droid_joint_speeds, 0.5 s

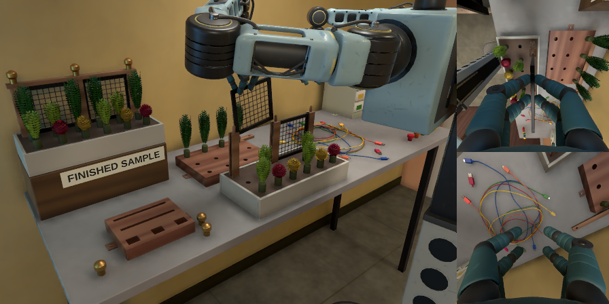R joints 97 61 -94 100 94 -92 -11, 483 -289 254, 0 0 -100, 64 77 0, 32, tips 19 -24 131, 19 24 131, -19 24 131, -19 -24 131. L joints 96 53 -79 112 -76 96 50, 425 163 321, -3 -14 -99, 98 -19 0, 1, tips 19 8 132, 19 -9 132, -19 -9 131, -19 9 131. Torso joints 757. Base. Camera -190 871 552, 63 -66 -41, -73 -69 0

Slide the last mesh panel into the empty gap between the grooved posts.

[0.00, 0.00, 0.00, 0.00, 0.00, 0.00, 0.00, 0.71, 0.000, 0.000, 0.000, 0.000, 0.000, 0.000, 0.000, 0.000, 0.000, 0.000, 0.000, 0.000, 0.04, -0.09, -0.04, 0.03, -0.07, 0.07, 0.10, 1.00, 0.000, 0.000, 0.000, 0.000, 0.000, 0.000, 0.000, 0.000, 0.000, 0.000, 0.000, 0.000, 0.000, 0.000, 0.000, 0.000]
